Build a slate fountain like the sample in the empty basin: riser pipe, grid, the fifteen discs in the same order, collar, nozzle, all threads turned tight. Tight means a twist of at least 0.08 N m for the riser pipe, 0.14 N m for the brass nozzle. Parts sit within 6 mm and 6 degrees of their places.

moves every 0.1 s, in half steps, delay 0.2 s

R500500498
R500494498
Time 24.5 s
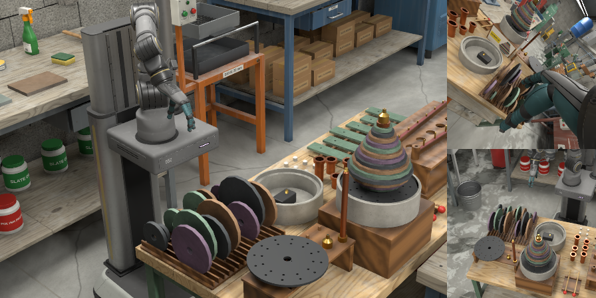C528 R463709675500600500567500426081t513490603i518589604m503590605e433662770

R500480498e500482500
R500462498e500464500
R500446500e500450500
R500442500e500448500
R500446500e500448500
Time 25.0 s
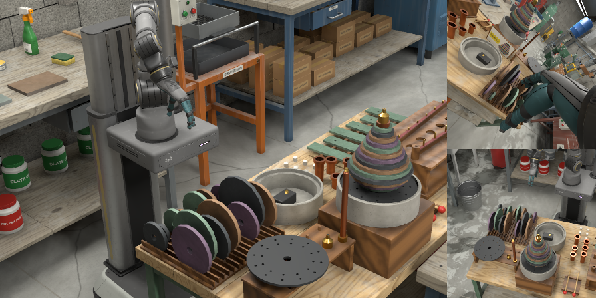C528 R463706675500600500567500426081t513490603i518589604m503590605e433660770

R500458498e500448500
R500476498e500464500
hold
hold
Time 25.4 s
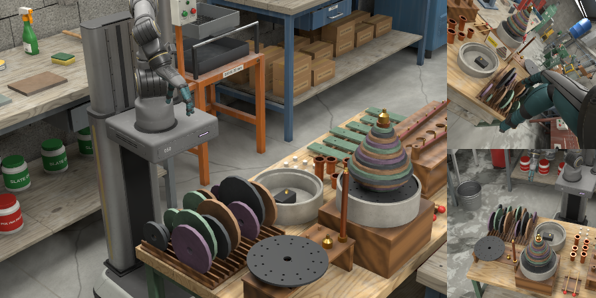C528 R463697675500600500567500426081t513490603i518589604m503590605e433651770

hold
hold
B502496501
B506489501
B511480502
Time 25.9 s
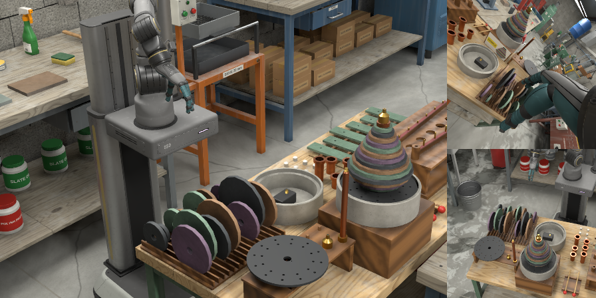C528 R463696675500600500567500426081t513490603i518589604m503590605e433649770

B515472503
B519465505
B523459505
B526453506
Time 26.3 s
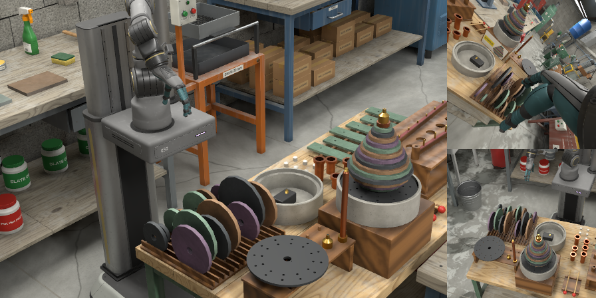C528 R461695667500600500567500426081t513490603i518589604m503590605e430649762

B528448506
B530444507
B532441507
B534439508
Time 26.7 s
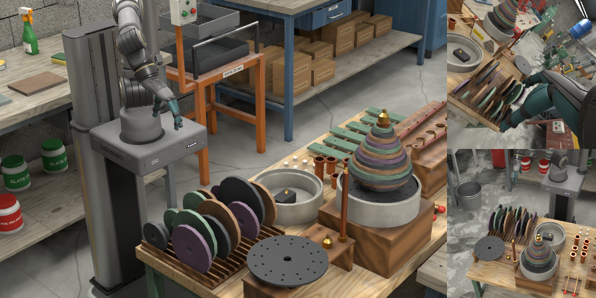C528 R455695647500600500568500427081t513490603i518589604m503590605e423649741

B534438508
B533439507
B532441507
B531444507
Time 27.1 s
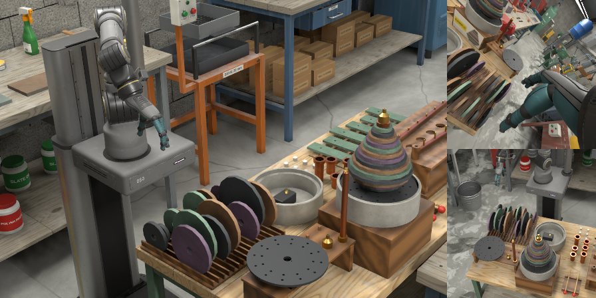C528 R448695619500600500570500429081t513490603i518589604m503590605e414649712

B529447507
B526452506
B523457505
B520464504
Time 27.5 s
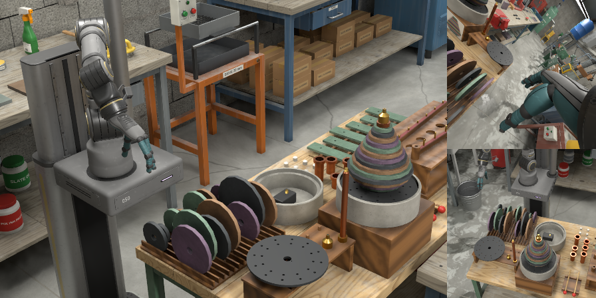C528 R442696593500600500572500430081t513490603i518589604m503590605e406649686

B516471504
B512479503
B507486502
hold
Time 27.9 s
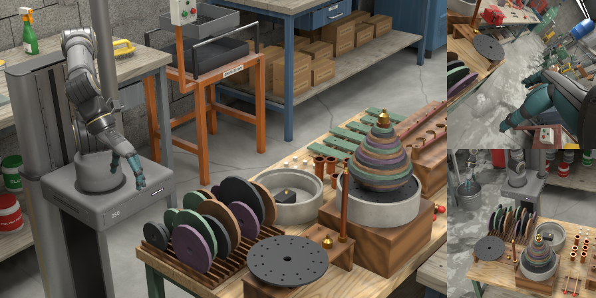C528 R439696576500600500573500431081t513490603i518589604m503590605e401649668

hold
hold
hold
hold
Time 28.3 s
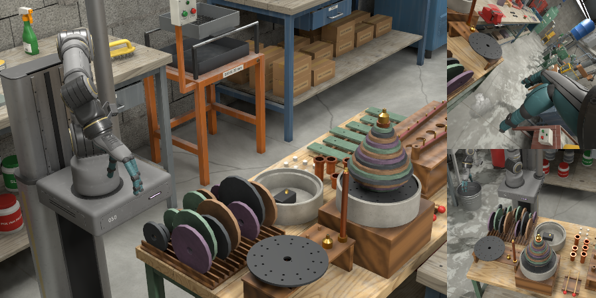C528 R438695572500600500573500431081t513490603i518589604m503590605e400649665

hold
Ri499500500m500494500
Ri497500500m500472495
Ri496500500m501453477
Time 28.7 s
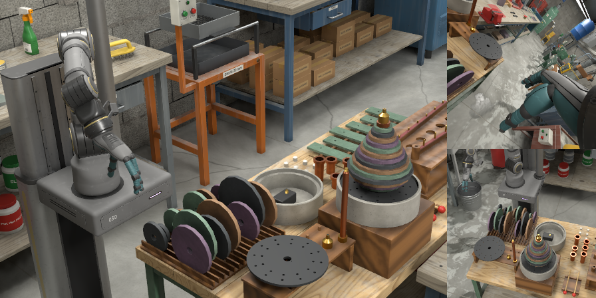C528 R438695573500600500573500431081t513490603i518589604m503589605e400649665

Ri496500500m502456463
Rm503475466
hold
Rm500498493
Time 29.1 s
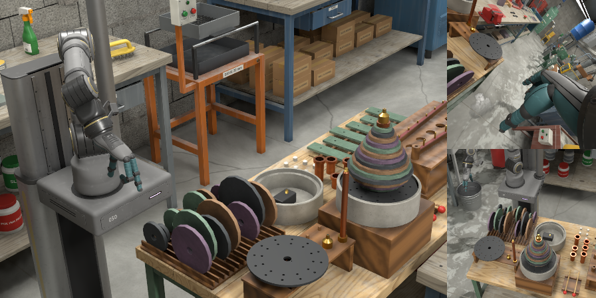C528 R438695573500600500573500431062t513490603i514589604m505540578e400649665

Rm500500495
hold
R500502498500500502500
R498510496501500508500
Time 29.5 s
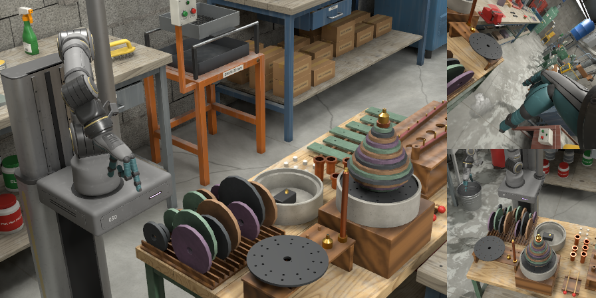C528 R438695573500600500573500431060t513489603i513588604m505537563e400649665

R497522494500500516500
R495532489499500526500
R494540483498500534500
R490546477496498542500
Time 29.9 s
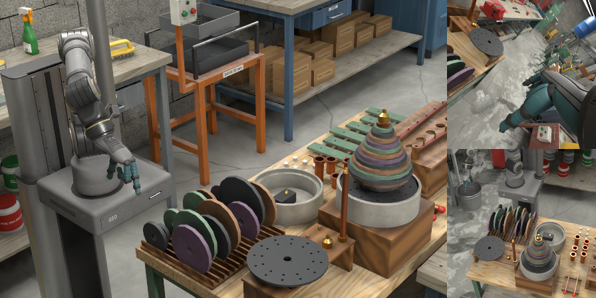C528 R437698572494600500573504431060t513489603i513588604m505537562e401649664

R489548471491496547500
R492546463486494553500
R501540456480490554500
R519534450474484554500e519510456
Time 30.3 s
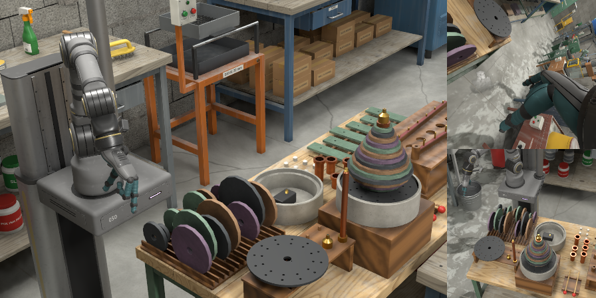C528 R435706568469595497570521432060t513489603i513588604m505537562e403649659

R549530451467476549500e517512453
R593528459462464540500e519514452
R647526479459450528500e523516452
R696524508458438516500e527518453
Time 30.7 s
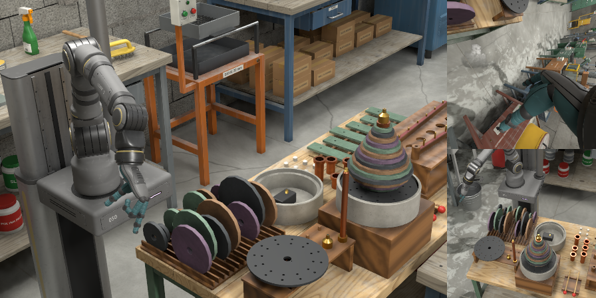C528 R438711559442579478569532435060t513489603i513588604m505537562e406651652

R727516540460430502500e529520455
R740508571463424488500e528522459
R737496601470422479500e526522464
R724484626475424471500e523522468
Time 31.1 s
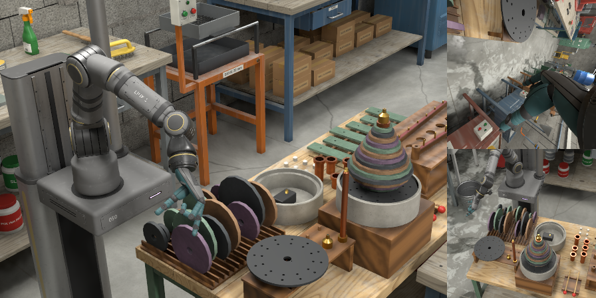C528 R472715560451564441586525456060t513489603i513588604m505537562e411654643

R700470641481428468500e521520472
R672462646487434467500e519518474
R640456641491440467500e514516477
R610456626495450471500e512514481
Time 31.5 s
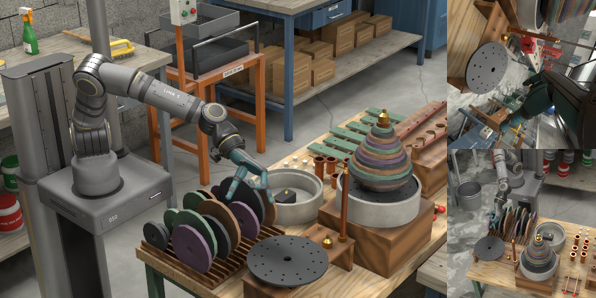C528 R512711581493558419600506496060t513489603i513588604m505537562e416658637

R580462605497460476500e509512487
R554470578498470482500e507508491
R531480547499482488500e503504494
R514490522e500502496
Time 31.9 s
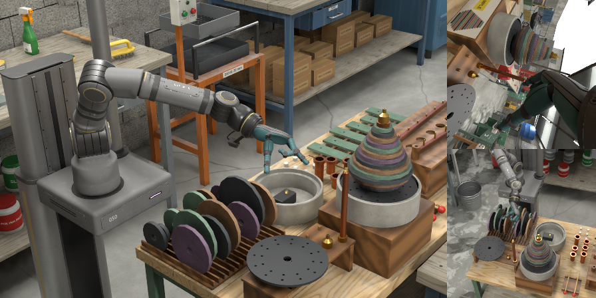C528 R532704602526554420596489524060t513489603i513588604m505537562e418660633

hold
hold
hold
hold
hold
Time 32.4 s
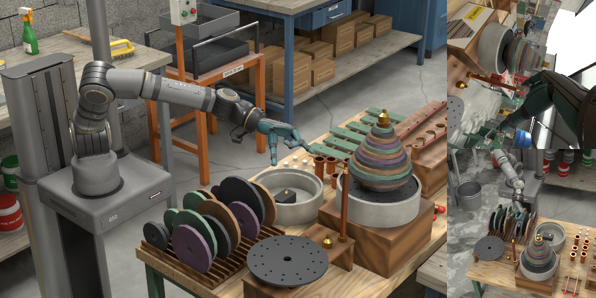C528 R535702606532552421595486529060t513489603i513588604m505537562e419661633

hold
R498498498
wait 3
R521498494500498500500t500503501i500497501
R547498491t500509501i500491501
R582496486t500511501i500488501
R604498485t500512500i500490500
R611504479t500511500
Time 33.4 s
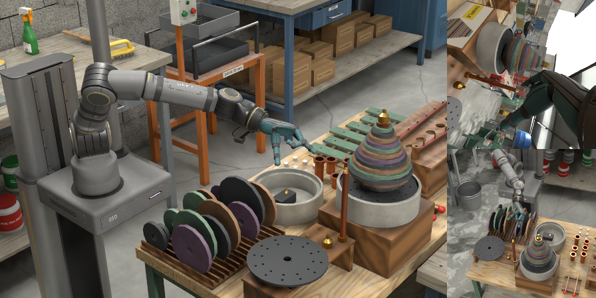C528 R538702606533553421594486530055t513493604i513584606m505537562e421663631

R601514474t500512500i500494499
R573524471t500507500i500491499
R543528470t500505500i500491500
R518520478t500503500i500495500
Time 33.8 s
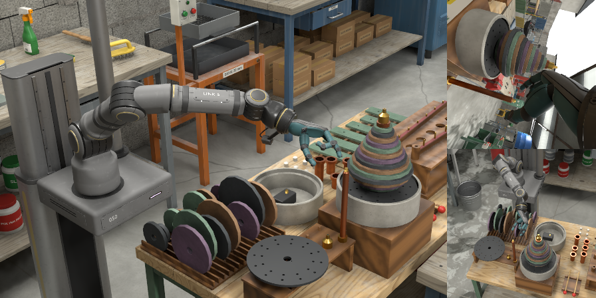C528 R556703603533553422594486530035t513507605i513573606m505537562e438675630

R505510488t500503500i500498500
R500502496t500503500i500499500
Ri500495500
Rt501509499i501489498m500500498
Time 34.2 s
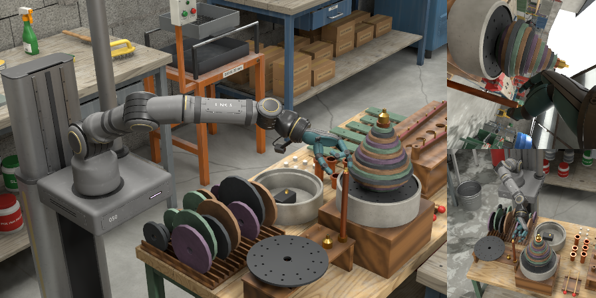C528 R562707599533553422594486530026t513512605i513564605m505537562e444681630

R500500496t500504500i500498500m500499500
R503506486t500504500i500496500m500500501
R507514475t499503500i499498501m500500501
R507520467t499504500
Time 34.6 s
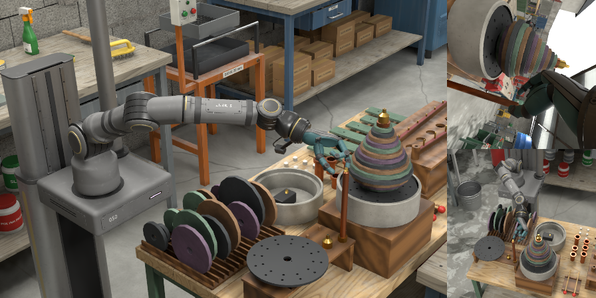C528 R562707599533552422594486530016t513518604i514557604m505537561e444681630

R507520467t500504500i500496500
R504512476t500504500i500495500
Rt500504500i500495500
Rt500504500i501495500
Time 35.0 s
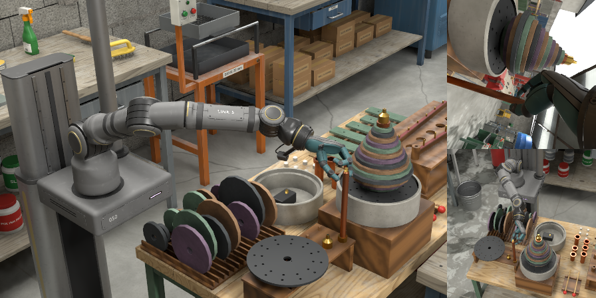C528 R563710594533553422594486530011t513522604i513555605m505537562e445684629

Rt500504500i501494500
Rt500501500i500497500
Rt501508498i501491497m500500499
Rt501515495i502485493m500500497
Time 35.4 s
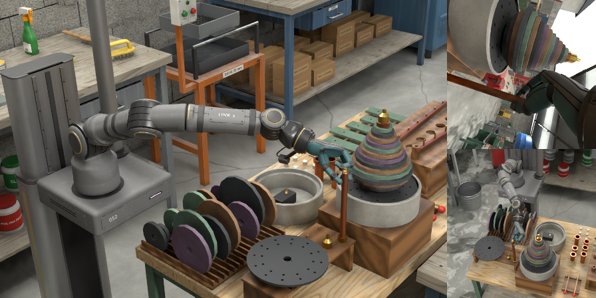C528 R564711593533553422594486530006t513525605i513550606m505537562e446685629

Rt502519493i504482492
Rm500500497
R498496500t502519493i503482492m500500497
R498484500
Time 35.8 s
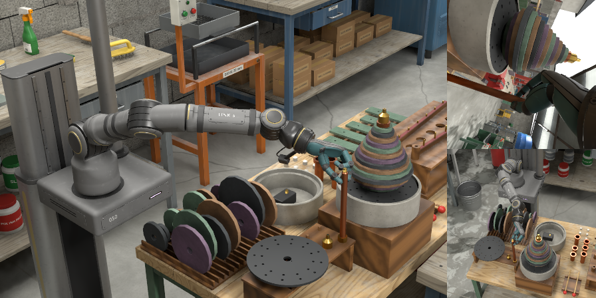C528 R564711593533553422594486530004t513526604i513548605m505537560e446685629

R498472500m500500497
R495460508e498494502
R490456519500502500500
R481454548500504500500i498482492m500500498
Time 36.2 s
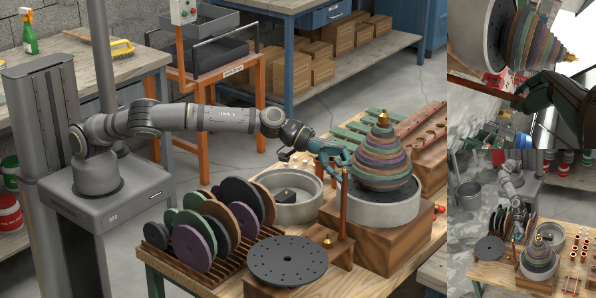C528 R564709593533553422594486530003t515527604i519548605m505537557e446685630

R472452576500506500500t504518493i498481491m500500498
R464452599500506500500
R459454608500508500500t506518493i503482492m500501498
R456464614500508500500e472446533
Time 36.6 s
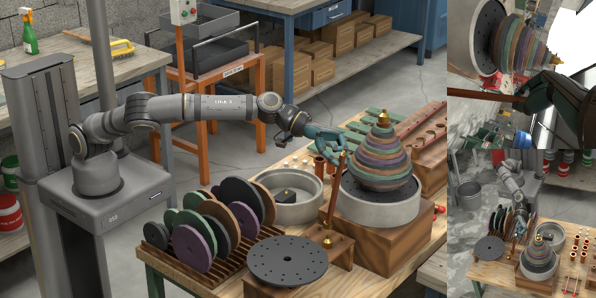C528 R561701600532553421595486528003t511527604i514549605m506537554e443679631

R456474616500508500500
R454492616500506502500t501518493
R454506616500506502500
R456520616500506500500
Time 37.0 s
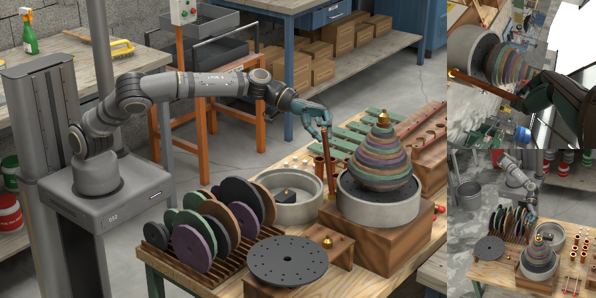C528 R554694619528552419596486524003t516527604i513548605m506538553e438669637

R456530614e499484532
R456538612502504500500
R456540610502504500500t499518494
R459542608
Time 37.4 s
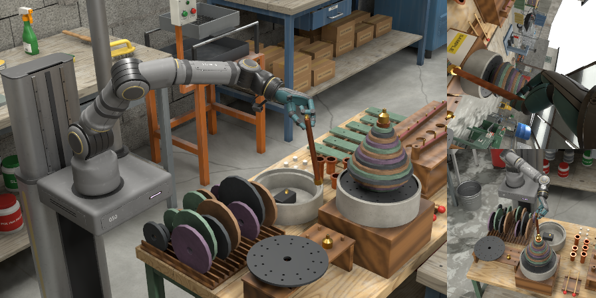C528 R546697640525552418597486521003t516527604i513548605m506538553e436664644

R461542605500504500500
R467546585
R476550560
R485550533500502502500
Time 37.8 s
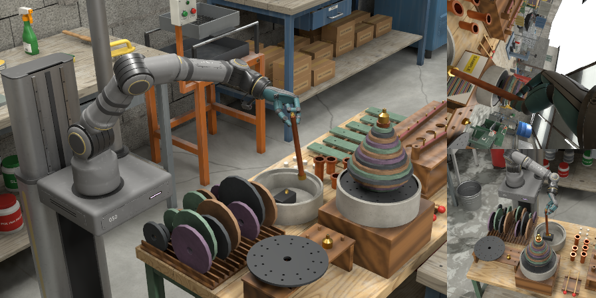C528 R539705660524552418597486519004t515527604i513548605m506538552e438663650

R493544513
R498530504
Re509508493
hold
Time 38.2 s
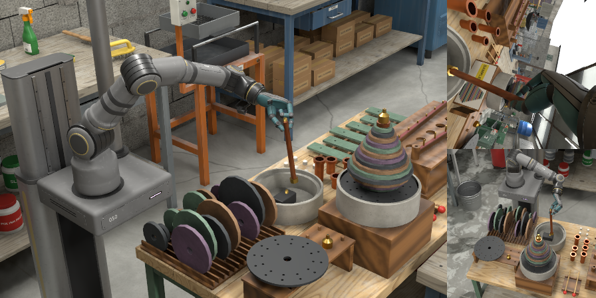C528 R536713668523552418597486518004t515527604i513548605m506538552e442665653

hold
hold
Rt499518493i503481492
hold
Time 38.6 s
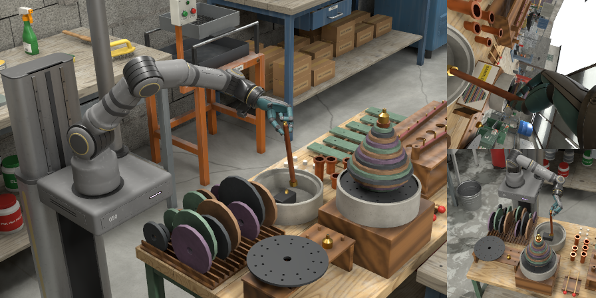C528 R536715668522552418597486518004t515527604i513548605m506538552e443666652

R498496498
hold
hold
Rt504518493
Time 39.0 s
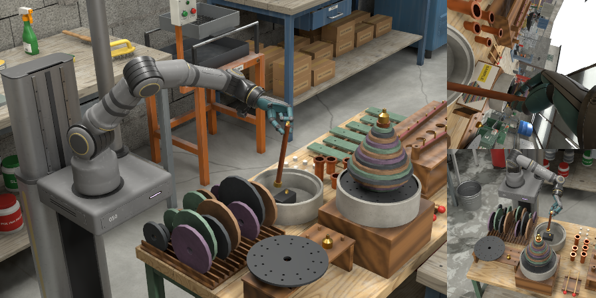C528 R536715668522552418597486518003t512527604i517548606m506538552e443666652

hold
Rt505518493
hold
R498500496501500494500t506518494
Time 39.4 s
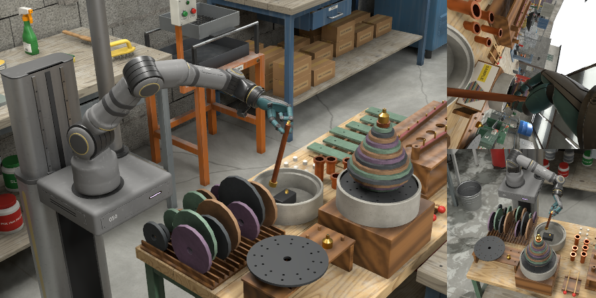C528 R536715668522552418597486518003t511528604i517548606m506538552e443666652

R498502496503500486500
R498504496504500478500
R496508496505500470500
R496510496505500468500
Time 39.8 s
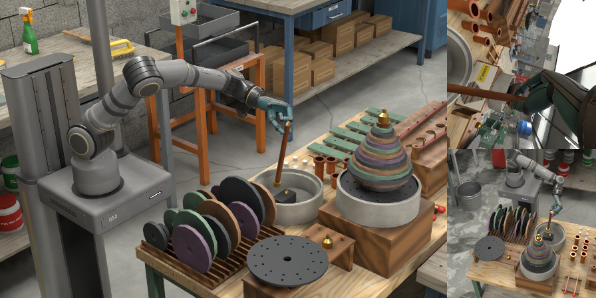C528 R536715668524552418597483518003t513527604i517548606m506538552e443666652

R496512496505500474500
R498508498
R498504498501500494500
Rt505519493
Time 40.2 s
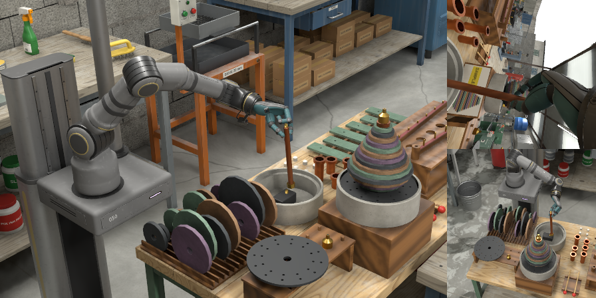C528 R536717668533549420593466517004t514527604i517548606m506538552e443666652

hold
hold
R500498498497500508500
R502498498495500514500
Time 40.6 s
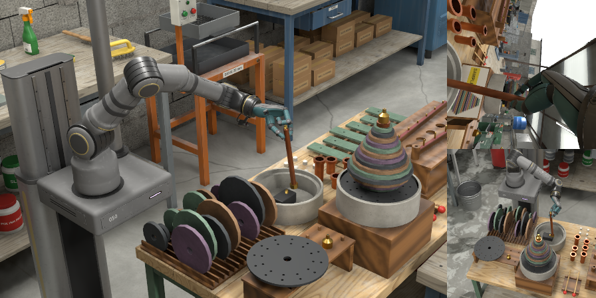C528 R536718668534549420592464517004t515527604i517548606m506538552e443666652

R502498498494500517500
R500500498494500517500
R500498498
hold
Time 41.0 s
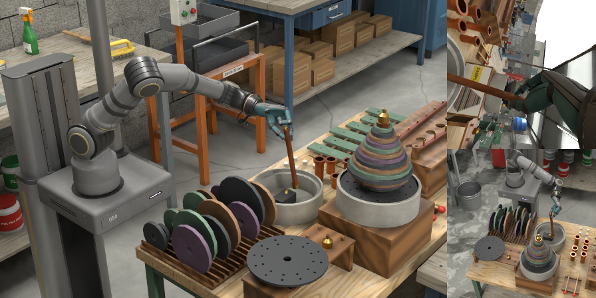C528 R536718668531549418594470518004t516527604i517548606m506538552e443667652

hold
hold
R498498498499500508500
R500498498497500514500
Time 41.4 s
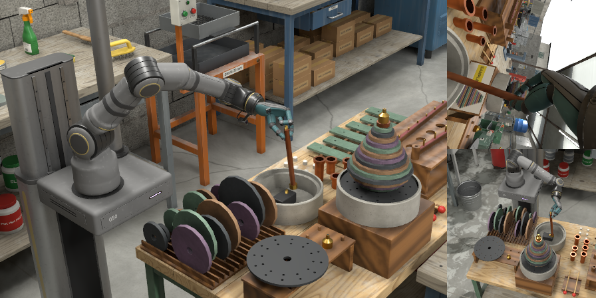C528 R536718668528549418595475518004t516527604i517548606m506538552e444667653

R500496498494500517500
R500496500494500516500
R498496498497500510500
hold
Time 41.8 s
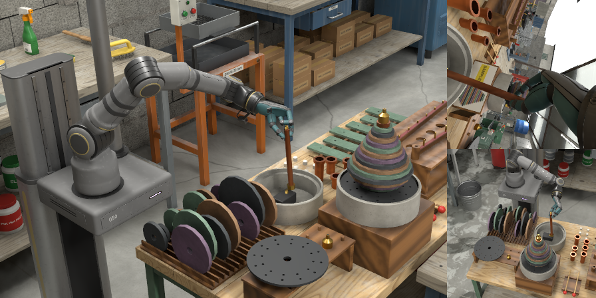C528 R536718668525549417597482519004t517527604i517548606m506538552e444667653

R498498498500500502500
hold
hold
R500498496498500504500
